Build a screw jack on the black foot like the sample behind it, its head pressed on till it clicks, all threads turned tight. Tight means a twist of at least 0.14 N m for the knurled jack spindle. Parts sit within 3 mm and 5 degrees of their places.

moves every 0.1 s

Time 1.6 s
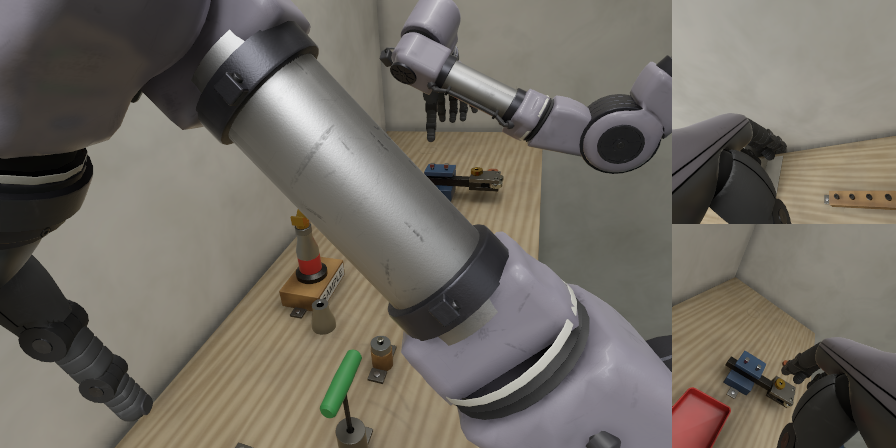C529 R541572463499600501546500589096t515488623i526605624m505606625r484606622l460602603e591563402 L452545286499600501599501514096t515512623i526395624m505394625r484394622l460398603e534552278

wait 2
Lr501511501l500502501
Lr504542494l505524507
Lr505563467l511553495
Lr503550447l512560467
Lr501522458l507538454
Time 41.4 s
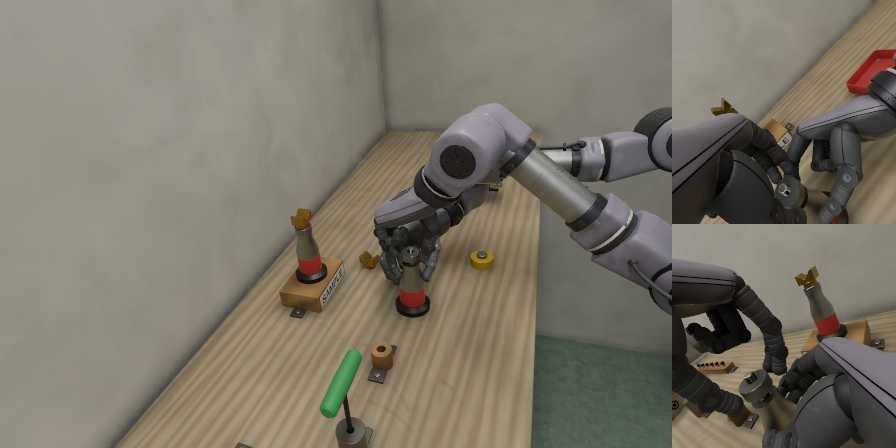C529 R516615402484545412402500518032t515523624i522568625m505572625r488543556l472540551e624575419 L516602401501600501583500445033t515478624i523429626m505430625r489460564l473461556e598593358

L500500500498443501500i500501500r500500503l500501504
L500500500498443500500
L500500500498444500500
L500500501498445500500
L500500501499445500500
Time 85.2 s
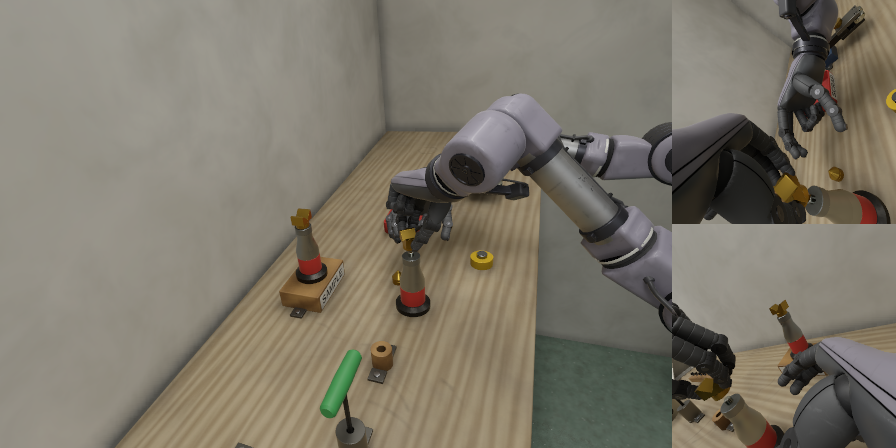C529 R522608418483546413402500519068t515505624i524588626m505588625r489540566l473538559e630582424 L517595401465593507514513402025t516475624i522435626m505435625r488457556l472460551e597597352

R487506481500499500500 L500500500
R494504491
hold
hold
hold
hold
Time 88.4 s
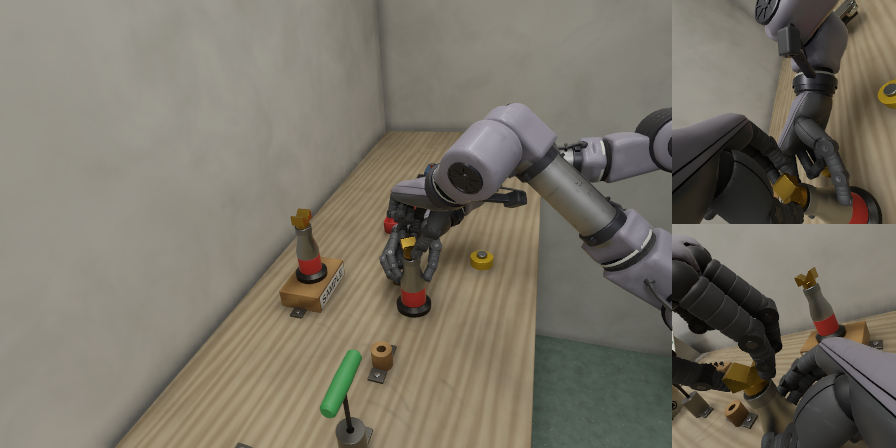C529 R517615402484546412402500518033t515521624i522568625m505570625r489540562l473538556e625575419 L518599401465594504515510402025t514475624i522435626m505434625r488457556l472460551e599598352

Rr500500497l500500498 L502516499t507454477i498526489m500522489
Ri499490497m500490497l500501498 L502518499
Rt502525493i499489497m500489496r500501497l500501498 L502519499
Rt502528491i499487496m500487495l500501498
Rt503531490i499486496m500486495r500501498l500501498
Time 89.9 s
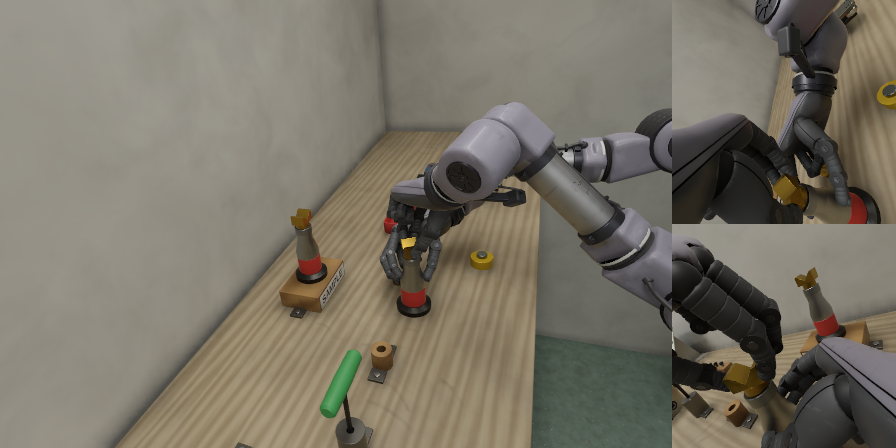C529 R517615402483546413402500518032t515522624i522568625m505570625r488543556l472540551e625575419 L518599401466594504515509401025t513475624i522436625m505434624r488457556l472460551e598597352

L499498500
L499498500500500500500
hold
hold
Rt501515497i499492498m500492498 Lt503474492i499513496m500512496
Rt499500500i500499500m500499500 Lt499500500i500501500m500501500
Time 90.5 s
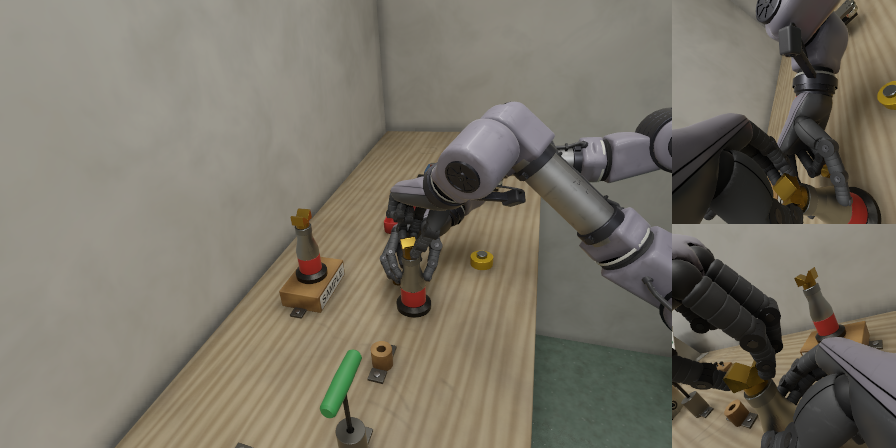C529 R517615402484546413402500518033t516522624i522568625m505571625r488543556l472540551e625575419 L518599401467594504514509401026t513476624i522435625m505434625r488457556l472460551e598597352

Rt500499500i500501500m500501500 Lt500501500i500499500m500499500
R500500501 L500498500
R501496508t500500499i500501500m500501500 L500490500t500499500i500499500
R503490518i500501500m500501500 L501480498i500499500m500499500
R507483527t500496500i500505500m500505500r500500501 L505471492t500504500i500495500m500495500
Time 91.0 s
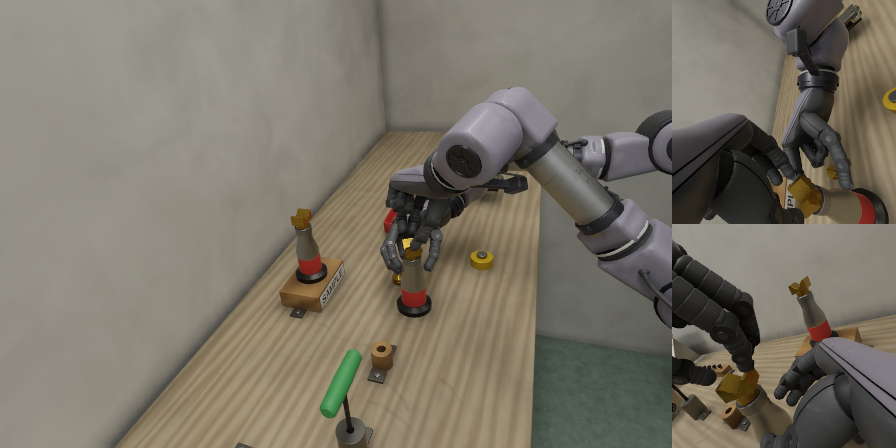C529 R518612407483546413402500519037t516520624i523570626m505573625r488543556l472540551e626576420 L518592401466594504515509401030t513478624i522433626m505432625r488457556l472460551e596595353

R513477531t500493501i501509500m500508500r500498505l500499504 L510467484t501506499i501492499m500491500r500502504l500501504
R520474529t500491501i501511500m500510500r500499505l501497505 L516470475t502508500i501490500m500489500r500503507
R523473524t499491500i501511500m500511500r500499505l501498506 L518474470t502508500i501489500m500488500l500501505
R519478517t499492500i501509500m500508500r500499505l500499505 L515482474t501509500i501489500m500489500r500501505l500501504
R512485511m500504500r500499505 L510488483r500500503l500501504
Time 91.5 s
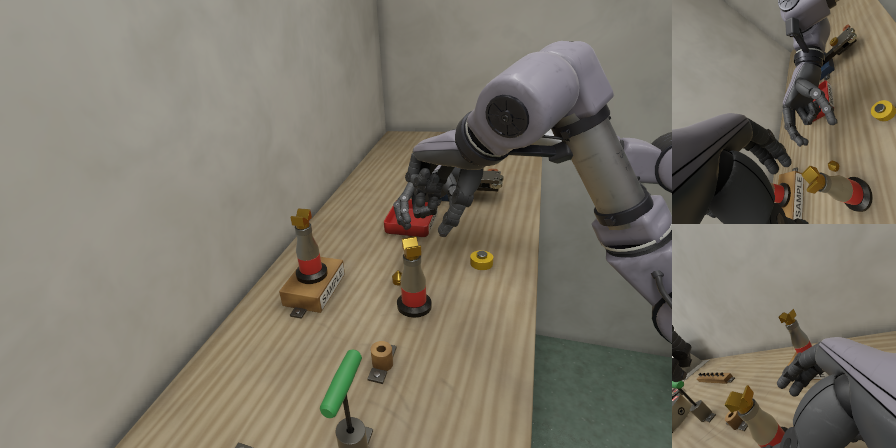C529 R528599420483546413402500519064t515507625i524586626m505587625r489540563l473538558e633587422 L525578387466594504515509401058t515490624i524417625m505415625r489460564l473462557e592595348

R506493506t500498500l500500502 L505494492m500497500r500500503
R502498502 Lt500501500m500501500
hold
Lm500501500
hold
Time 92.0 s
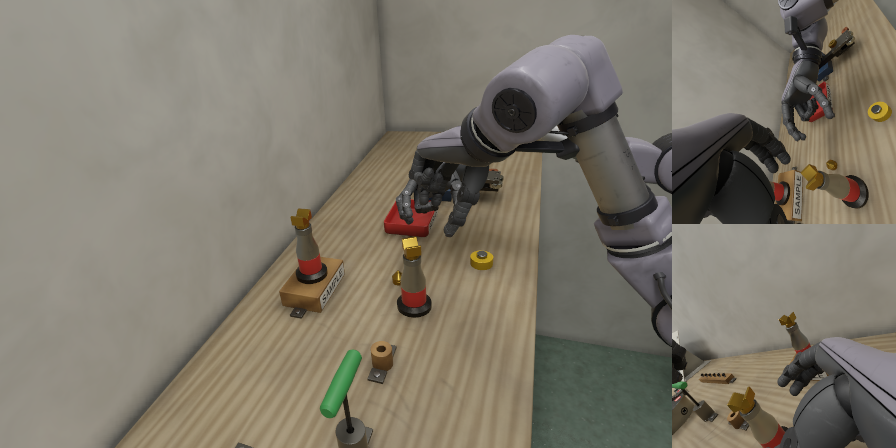C529 R529598421484546413402500518066t515507624i524587626m505587625r489540566l473537559e634588423 L526577386466594504514509401062t515492624i524415625m505415625r489460566l473462559e591595347

hold
L500501500
hold
hold
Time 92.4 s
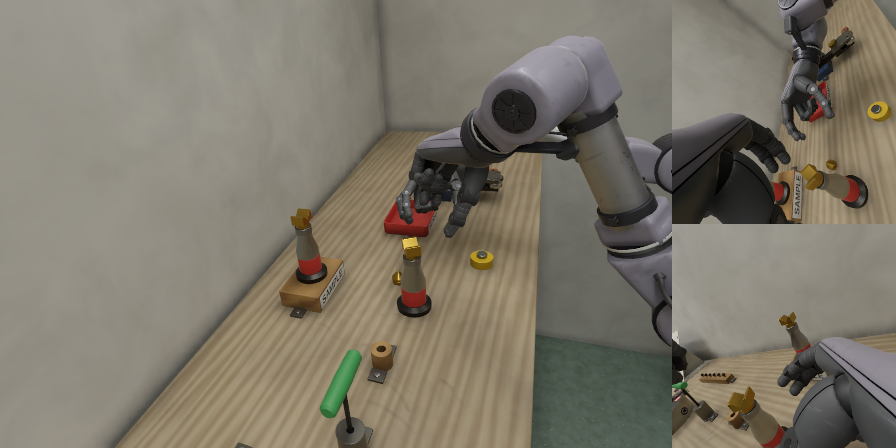C529 R529598421484546412402500518066t515507624i524587626m505587625r489540566l473537559e634588423 L526577386466594504515509401062t515492624i524415625m505415625r489460566l473462559e591595347

hold
hold
hold
hold
hold
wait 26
done
